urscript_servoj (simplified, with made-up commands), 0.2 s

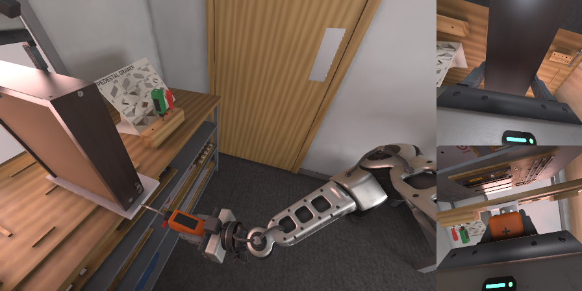R joints 68 30 -127 115 -44 -38 -71, 333 54 59, 42 82 -40, -89 46 0, 42. L joints 127 41 -120 57 -67 101 73, 527 379 400, 1 3 -100, -89 46 1, 87. Torso joints 478. Base. Camera 126 -7 538, 75 -8 -66, -10 -99 0
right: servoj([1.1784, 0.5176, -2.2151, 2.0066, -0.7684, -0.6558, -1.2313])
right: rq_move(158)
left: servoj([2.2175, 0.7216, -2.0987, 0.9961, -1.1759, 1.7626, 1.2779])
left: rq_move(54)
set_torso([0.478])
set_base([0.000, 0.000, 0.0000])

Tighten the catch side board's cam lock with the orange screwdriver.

right: servoj([1.1496, 0.5909, -2.2148, 2.0459, -0.8334, -0.6438, -1.2363])
right: rq_move(181)
left: servoj([2.2425, 0.7049, -2.0899, 0.9735, -1.1726, 1.7946, 1.2759])
left: rq_move(102)
set_torso([0.479])
